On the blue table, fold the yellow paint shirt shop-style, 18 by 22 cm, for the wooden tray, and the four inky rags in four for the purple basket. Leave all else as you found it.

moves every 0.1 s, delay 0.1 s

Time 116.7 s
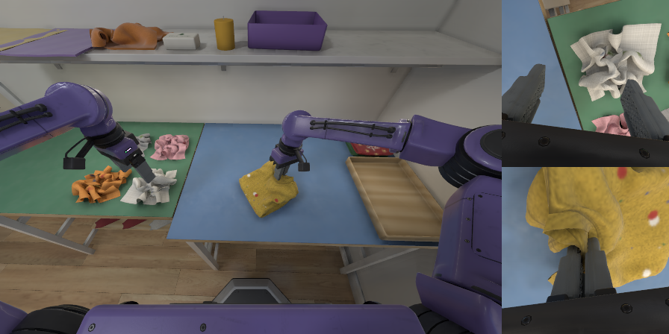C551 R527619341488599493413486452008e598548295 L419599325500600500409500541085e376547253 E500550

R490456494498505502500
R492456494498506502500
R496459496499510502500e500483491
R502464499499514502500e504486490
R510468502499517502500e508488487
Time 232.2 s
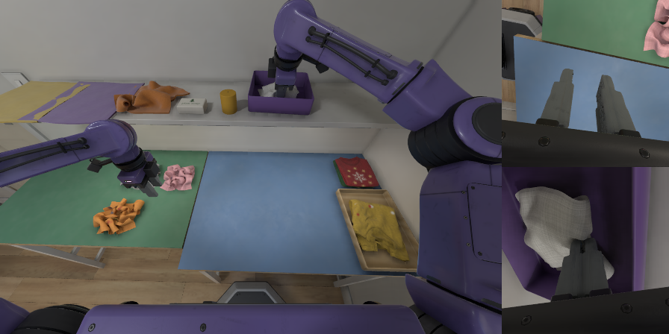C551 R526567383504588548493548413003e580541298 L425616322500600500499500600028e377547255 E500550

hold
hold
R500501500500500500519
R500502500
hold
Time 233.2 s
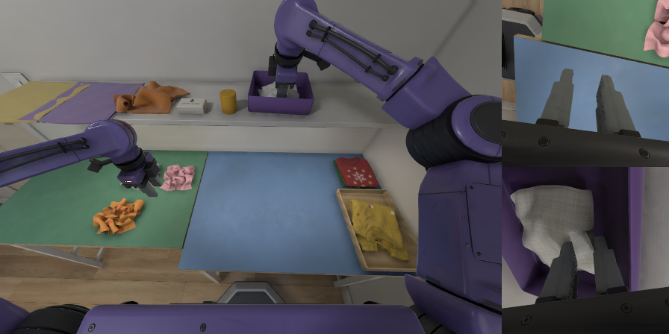C551 R526563382504589545493545411022e578539298 L425616322500600500499500600028e376547255 E500550

R499462489496500500500
R499460488496500501500e482487495
R499460488
R499461487
R499467489
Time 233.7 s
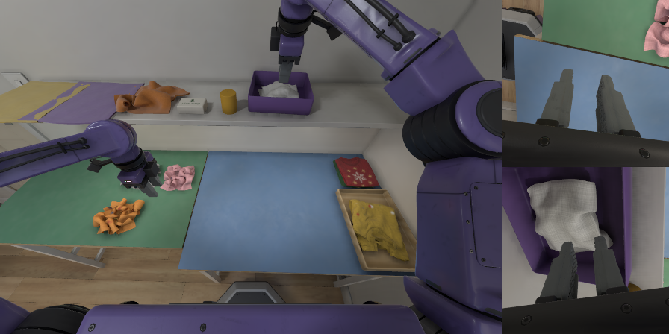C551 R526548377503591540493541409022e571533295 L425616322500600500499500600028e377547255 E500550

R499475491
R500485494
R500493497
R501497499
hold
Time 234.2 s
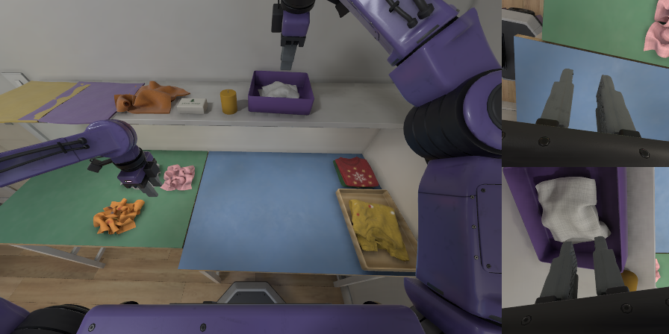C551 R525541375503591540492541409022e569530294 L425616322500600500499500600028e377547255 E500550

hold
hold
R501503505500500500484
R502507510
R504512517
R504517522
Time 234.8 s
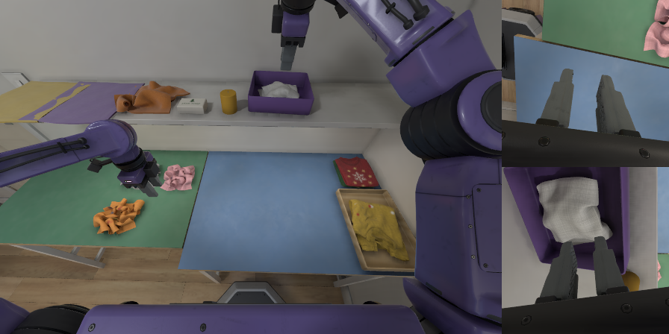C551 R526543378503592540492540409022e567531295 L425616322500600500499500600028e377547255 E500550

R505521523
R505524522
R505527519
R504529516e505515509
R504531513e510515508
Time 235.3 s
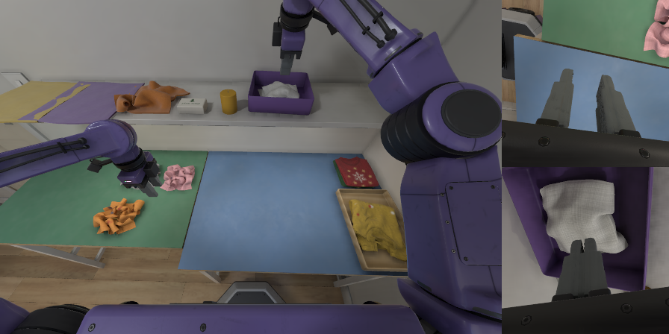C551 R528553386503592540492540409002e566536298 L425616322500600500499500600028e377547255 E500550

R503531509e513514507
R502532503499500500500e517512505
R501531496497500500500e518510504
R499531487495500500500e519508503
R499528482493500500500
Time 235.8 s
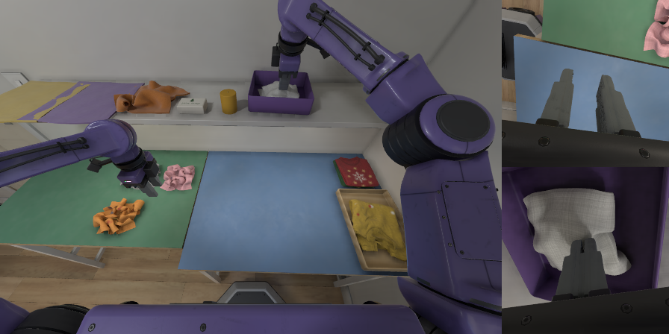C551 R528565386504592538492538408002e572541300 L425616322500600500499500600028e377547255 E500550

R498522481493500501500
R499516484494500501500
R499509489
hold
hold
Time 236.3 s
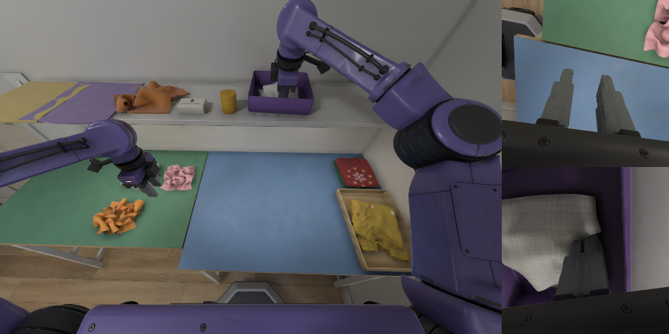C551 R528572381503595532492532406002e576542300 L425616322500600500499500600028e377547255 E500550

R500501499499500500500
hold
hold
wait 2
R501491500
R501481500
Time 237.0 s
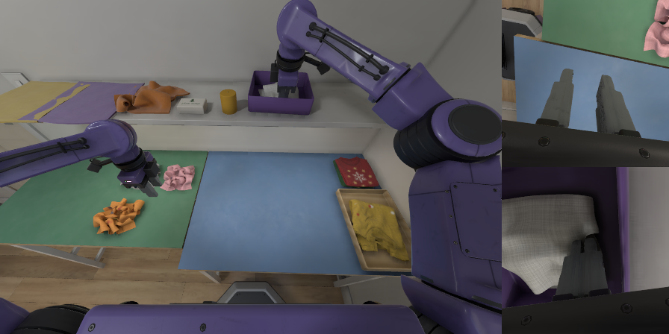C551 R528571381503595531492531405002e576542300 L425616322500600500499500600028e377547255 E500550

R502468499
R503460498501500500500
R506454496503500500500e489485493
R510452495505500500500e495485492
R513452493506500499500e501485490
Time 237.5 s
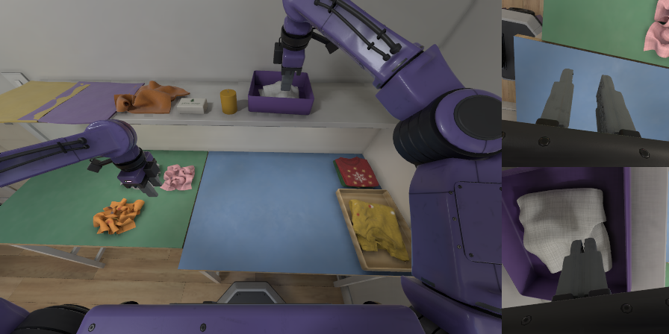C551 R530556380503594533492533406002e572536298 L425616322500600500499500600028e377547255 E500550

R515454491506500499500
R515462491505500499500
R512471492504500500500
R508483495
hold
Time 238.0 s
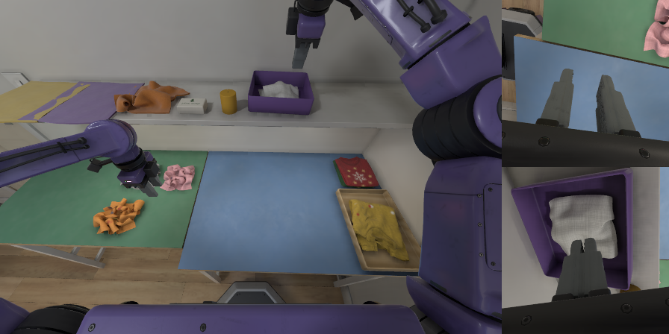C551 R535542377503592539492540408002e574531294 L425616322500600500499500600028e377547255 E500550

hold
hold
hold
hold
R501499488501500500522 L500507501500499500496
R502499475 L500515504
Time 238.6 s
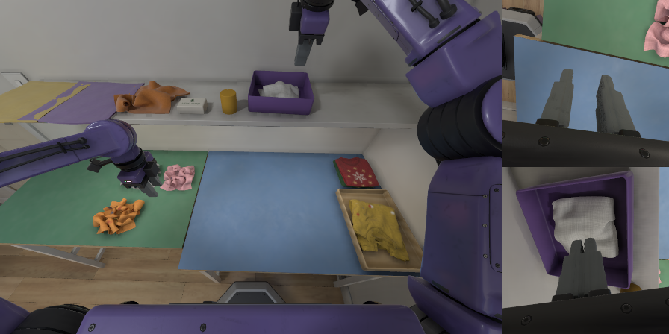C551 R535541377503592540492540409003e575531293 L425616322500600500499500600027e377547255 E500550

R505499456 L500525507500498500500
R507500443e548492475 L500532509500497500500
R509500434e549493471 L500537511501496500500
R510501431e546494468 L499541513501496500500
R513501431e543494465 L499544516501496500500
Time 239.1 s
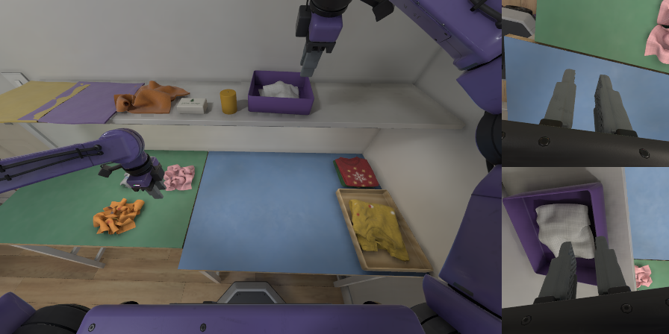C551 R537541358503591542492542409024e593528284 L425627325500600500495500600024e378548261 E500550

R516503432e541496464 L499545518501495500500
R520513436496500500500e539502466 L499545520501495500500
R523525442493500500500e538509470 L499543521501495500500
R524540451491500500500e537517476 L499538521501495500500
R523551460490500500500e535524482 L499533519501496500500
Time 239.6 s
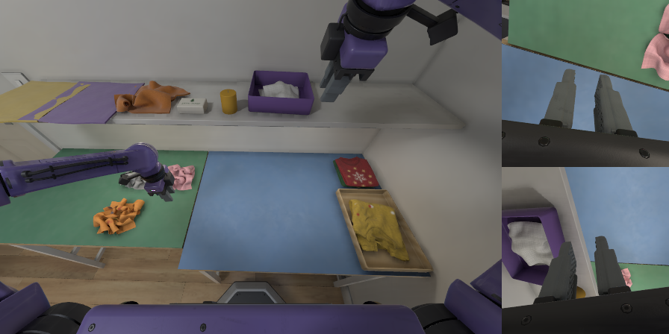C551 R544545333503592539492539408024e610529271 L424645333500600500489500599024e383551273 E500550

R521559468491500500500 L498527517500496500500
R519563473491500501500 L498523516500496500500
R518565477492500501500 L499520516
R517566479492500501500 L499519516501497500500
R517566482492500500500 L499518516501497500500
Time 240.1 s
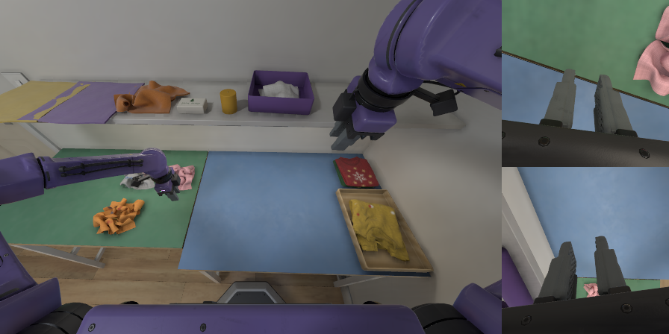C551 R553569321502596529492529405024e623542265 L424655339500600500484500599024e388555280 E500550

R517567484492500500500e521536491 L499517518501496500500
R517567486492500500500e520538491 L499516519
R517567488493500501500 L499516521500497500500
R517567489493500501500 L499515522500497500500
R516567490493500501500 L499514523501497500500
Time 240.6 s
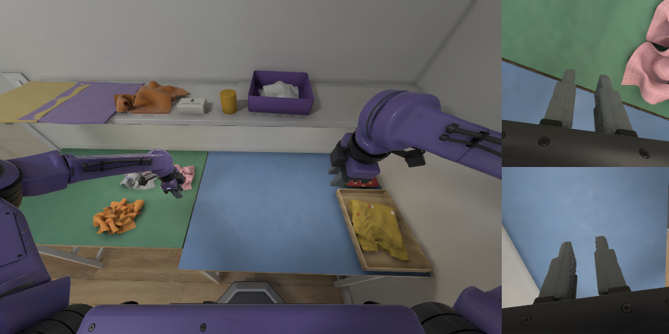C551 R559596315502598519492519402024e630556261 L423662347500600500479500598024e393559287 E500550

R515567490493500500500 L499514523501497500500
R514567491493500500500 L499513523501497500500
R514567492493500500500 L499512524500497500500
R513567493494500501500 L499511525500497500500
R512568494494500501500 L499509525500497500500
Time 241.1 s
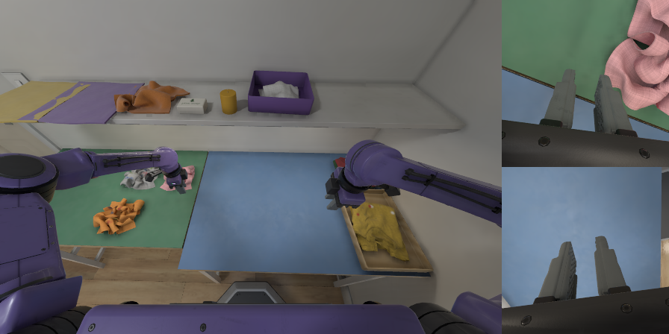C551 R565623312501600508492509401024e633566258 L423668356500600500475500597024e399565293 E500550

R511566495494499501500 L500508525501497499500e513518511
R509557495495499500500 L500505521
R507543497496500500500 L499504517501498500500
R504526498498500500500
hold
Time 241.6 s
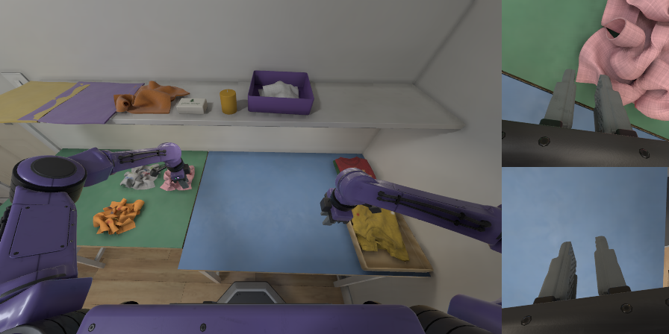C551 R569647310500600501492501400024e633571259 L423670365500600500472500596024e404570297 E500550

hold
hold
R500500500
hold
L500501501
L500503501
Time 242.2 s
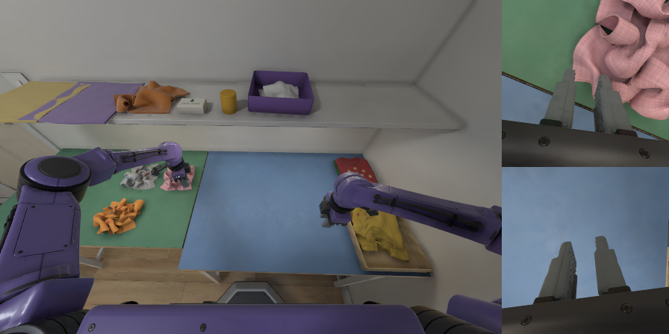C551 R570649310500600500492501400024e633571259 L423671366500600500472500596024e404570297 E500550

L500506501
L500507500
L500508500
L500508500
L500508501
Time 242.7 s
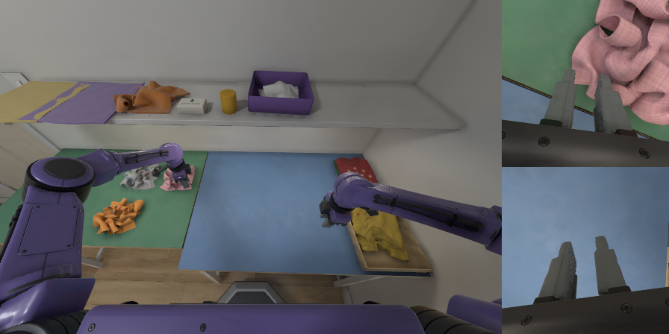C551 R570649310500600501492501400024e633571259 L423673366500600500472500596024e405572298 E500550

L500507501
L500508501
L500508500
L500507500
L500505500
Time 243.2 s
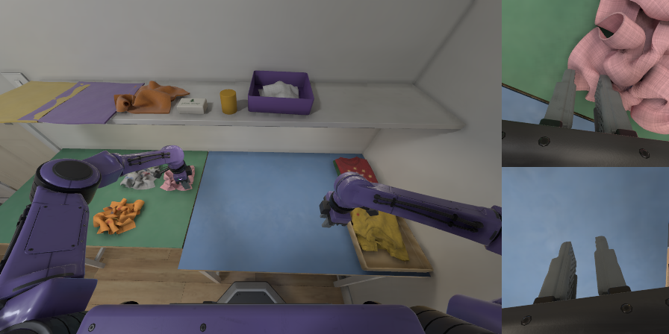C551 R570649310500600501492501400024e633571259 L423676366500600501471499596025e406574299 E500550

hold
hold
hold
hold
L500501500500500500490
L500502500500500500490
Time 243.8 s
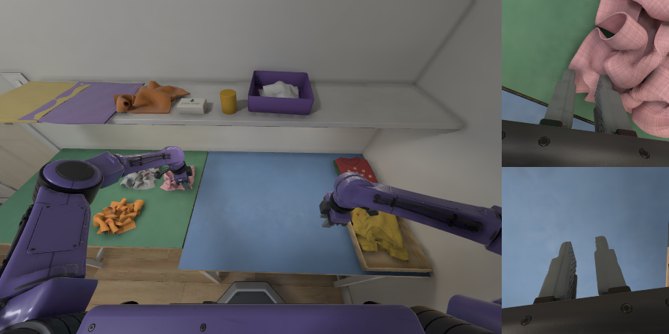C551 R570648310500600501492501400024e633571259 L423677366500600501472499596014e406575299 E500550

L500502500500500500490
L500502500500500500493
L500502500500500500495
L500503500
hold
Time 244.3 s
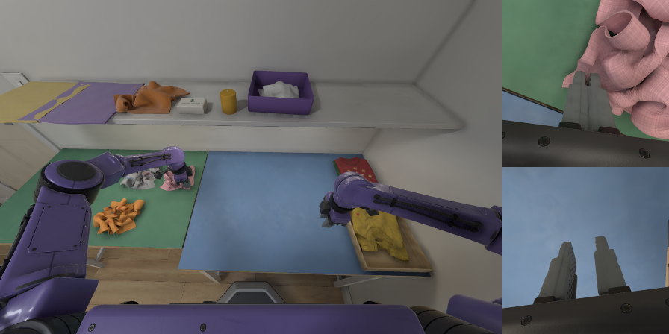C550 R570649310500600501492501400024e633571260 L423678367500600501472499596003e406575299 E500550

hold
hold
L500503500
hold
hold
hold
hold
L500504500
hold
L499503500
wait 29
L500504500
hold
L499503500
hold
hold
hold
hold
hold
hold
hold
L507499495500501500500
L516494490499502500500
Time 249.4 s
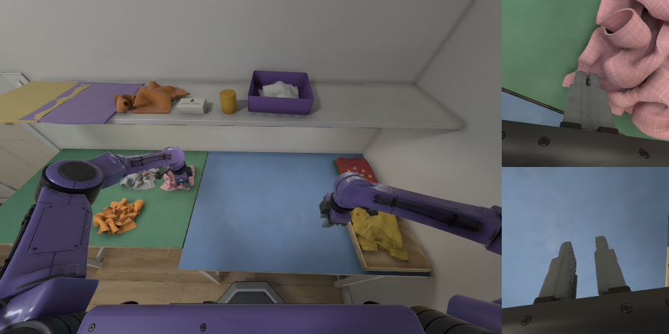C551 R570648310500600501492501400024e633571260 L423678366500600501472499596002e406575299 E500550

L530491483499504500500
L541488478499505500500
L548491473500505500500
L550494471500505499500e508483503
L550498470500505500500e511486504
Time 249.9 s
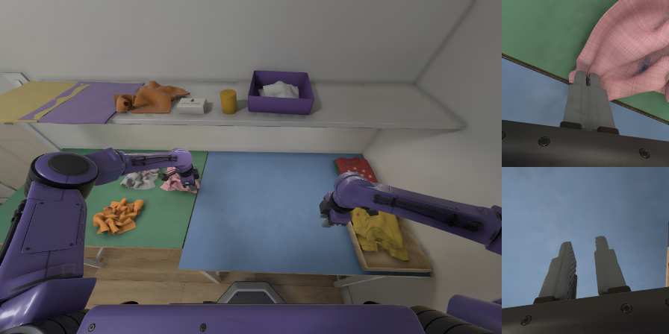C551 R570648310500600501492501400024e633571259 L438674358500600500478500597002e408567299 E500550

Re501504499 L551499471499505499500
L552499471499505500500
L552499470499505500500
L552499470500505500500
L552499470500504499500
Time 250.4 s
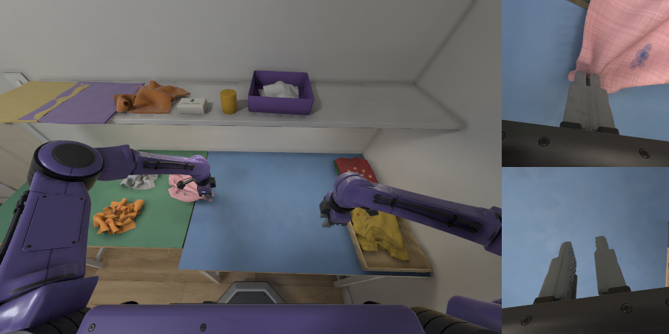C551 R570648310500600500492500400024e633572259 L459674346500600500484500599002e416562302 E500550

L551500471500505499500e529494508
L551500471500505500500e530495507
L552500471500505500500
L552500471500504500500
L553500472499504499500
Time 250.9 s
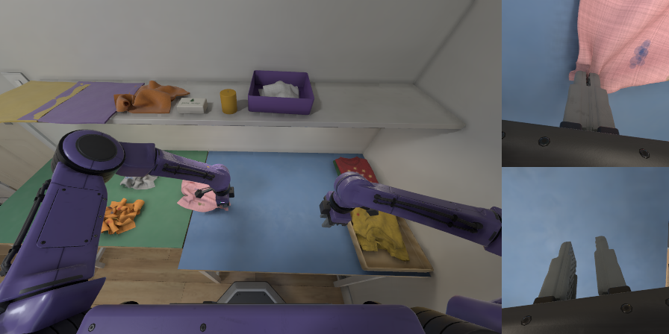C551 R570648310500600500492501400024e633572259 L478674336500600500490500600002e429559305 E500550

L552501472499504499500
L552501472499504500500e538503503
L552502471500504500500e539503501
L552502471500504500500e540505500
L552502472500504499500e541506498
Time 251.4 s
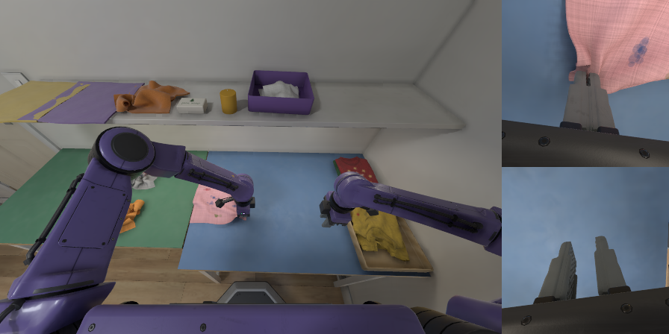C551 R570648310500600501492501400024e633572259 L499674325500600500496500600002e445560306 E500550

L552504472500504499500e542507496
L550506473500504499500e540511495
L543508476e535513495
L533508482500502500500e528512495
L519506489e517509497
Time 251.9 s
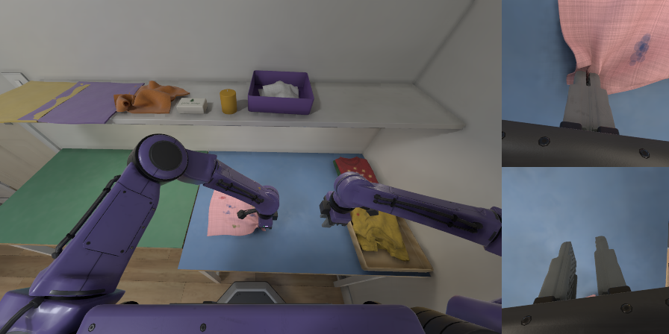C551 R570648310500600501492501400024e633572259 L520677314500600500501500600002e460564305 E500550

hold
hold
hold
hold
L500501500500500500522
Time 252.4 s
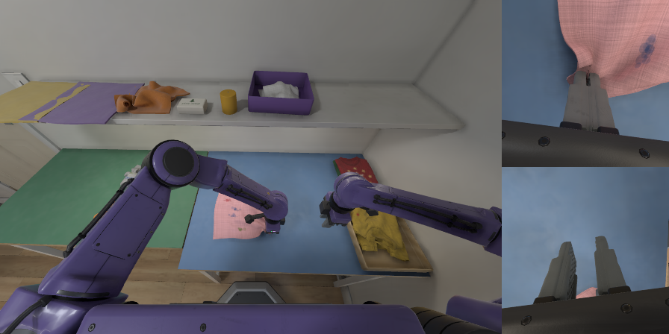C551 R570649310500600501492501400024e633572259 L522678312500600500501500600002e462565304 E500550

hold
hold
hold
L500499500
hold
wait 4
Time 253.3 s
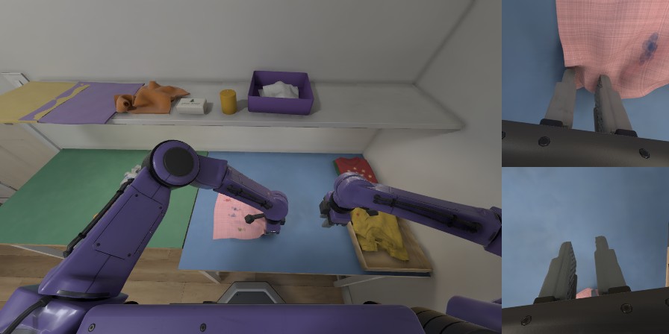C551 R570649310500600501492501400024e633572259 L522678312500600500501500600024e462565304 E500550

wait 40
L500499500
L499491500
L496480500
L487470500
L476465499
L463468499e464467499
L454474497500500500500e458469498
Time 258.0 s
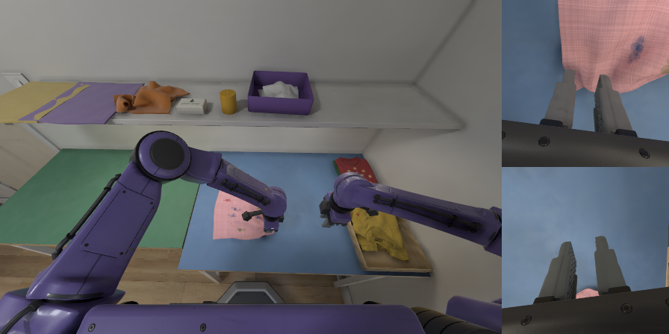C551 R570649310500600501492501400024e633572259 L516667312500600500501500600024e455555304 E500550

L448481496e455474497
L445486495500500500500e455477495
L443492495e455481494
L442496495e456485492
L441500494e456488491
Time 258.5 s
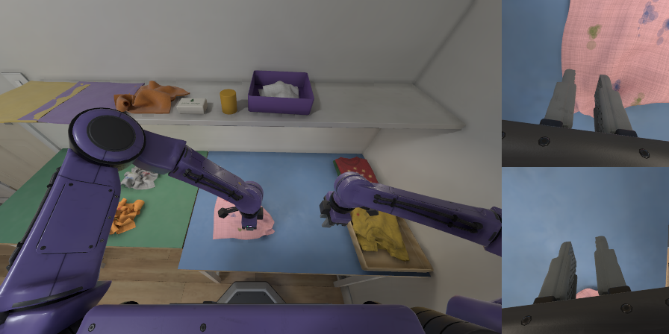C551 R570648310500600501492501400024e633572259 L497662311501600501501499600024e437545302 E500550

L442503494e457491490
L443506494e458494489
L445508494e461497489
L454509494e468499490
L465508495
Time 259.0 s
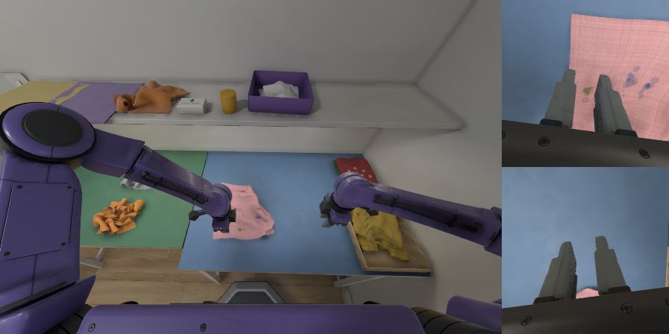C551 R570648310500600501492501400024e633572259 L474663309501600500501500600024e420543297 E500550

L479506497
L489503498
hold
hold
hold
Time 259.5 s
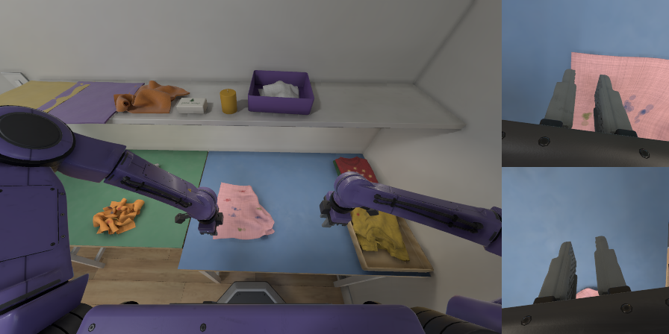C551 R570648310500600501492501400024e633572259 L467665307500600500501500600024e417543296 E500550

R490504501500499500504 L500502500500500500497
R480509502500497500500 L501504500
R466515504500495500500 L501507500500499500500
R456519505500493500500 L501510500
R449521505500492500500 L501511500500498500500
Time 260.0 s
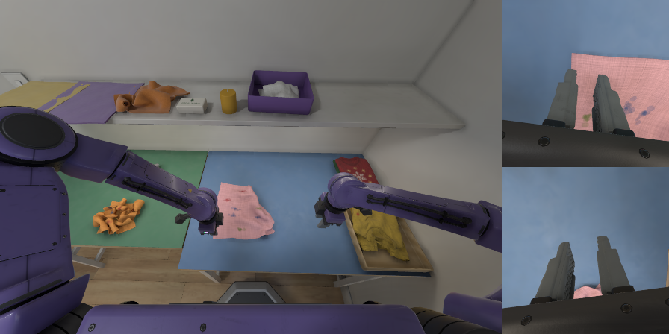C551 R563651311500600500495501400028e629571269 L467666308500600500501500600021e418544297 E500550

R446522505500491500500e465504554 L501512500500498500500
R446523505500491501500 L501511499500498500500
R445523505500491501500 L501512499500498500500
R445523505500491501500 L502512499
R446522505500492501500e453513539 L502511500500498500500
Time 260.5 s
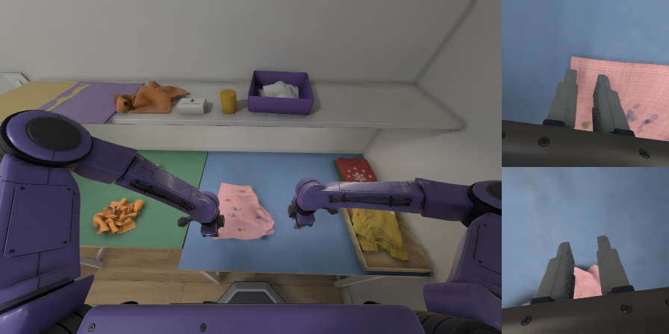C551 R540662313501600500509500400028e613573290 L467672307500600500498500600021e421547300 E500550

R454519505500493501500e459515530 L501509499
R464515503500495501500 L500507499
R478509502 L500504500
hold
L501501500
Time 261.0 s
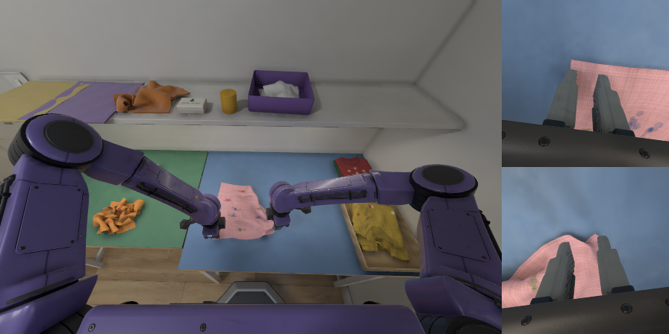C551 R527667314500600499515499401028e601577299 L468674307500600500497500600021e422549301 E500550

hold
hold
hold
R498502497500497500493
R496506494500495500500 L499501499500499500500
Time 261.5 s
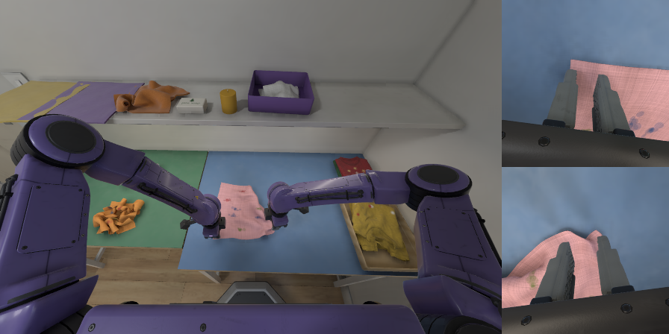C551 R526667314500600500516500401021e601577299 L468674307500600500497500600021e422549301 E500550

R493511491500492500500 L499502498
R492516489500490500500 L498504498
R493520490501491500500 L499506498
R494522493501492500500 L499507499e498507502
R497520496 L500507499
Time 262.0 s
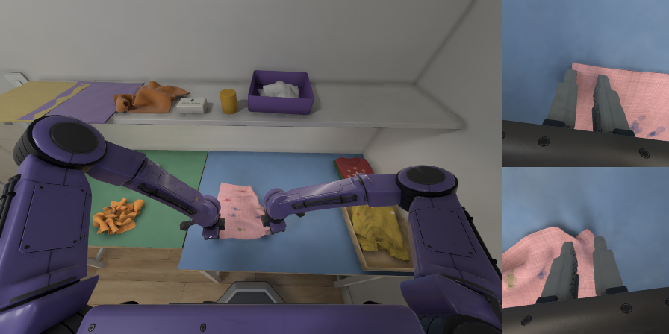C551 R523674310500600500527500404021e597580300 L467676306500600500496500600021e423550301 E500550

R498515498500497500500 L500506500
R499509499
hold
hold
hold
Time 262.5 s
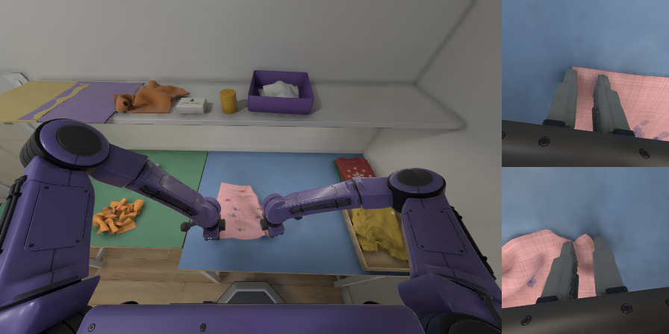C551 R523677310500600500530500405021e596583301 L467678307500600500496500600021e422552302 E500550

hold
R500501500500500500490 L500500499500500500490
R500502500500500500490 L500501499500500500490
R500503500500500500490 L500502500500500500494
R500504499500500500495 L500503500500500500494
R500505499500500500495
